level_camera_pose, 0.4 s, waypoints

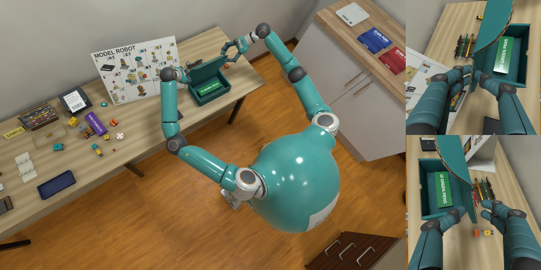R 191 925 813, -66 75 -6, -35 -24 91, 26, tips 0 -22 146, 12 21 146, -12 21 147. L -21 930 678, 32 75 57, 68 24 -69, 0, tips 0 8 146, 12 -7 146, -12 -7 147. Base. Camera 1877, 7 94 34, 100 -7 0
R548731453434575494465476591026t500500500i500500500m500500500 L495733420532575557568524431000t500500500i500500500m500500500 B500500500

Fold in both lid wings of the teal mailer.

R547732453434574494465476591024t500502500i500498501m500497500 L495732420532575557568524431000t500488494i500506496m500511495
